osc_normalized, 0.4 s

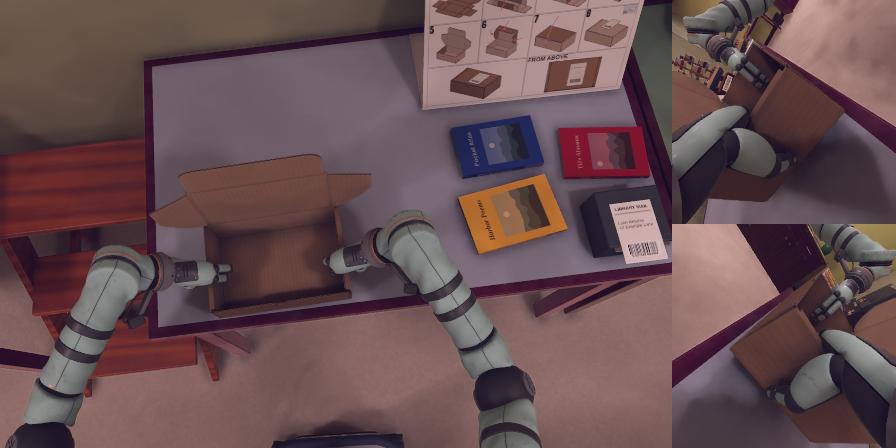R 545 -51 58, 15 9 -98, -10 99 8, 3, tips 12 28 103, 18 44 104, 2 44 104. L 539 189 63, 17 -8 -98, -7 99 -9, 3, tips 12 -39 102, 17 -55 104, 3 -56 104. Base. Camera 293 -56 1084, 31 1 -95, -6 -100 -3

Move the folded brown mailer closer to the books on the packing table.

[0.014, -0.012, -0.010, 0.000, 0.000, 0.000, 1.00, 0.000, 0.000, 0.000, 0.000, 0.000, 0.000, 0.000, 0.000, 0.000, 0.014, -0.012, -0.007, 0.000, 0.000, 0.000, 0.99, -0.006, 0.002, 0.004, 0.001, 0.009, -0.004, 0.000, 0.000, 0.000, 0.450, -0.388, -0.021]
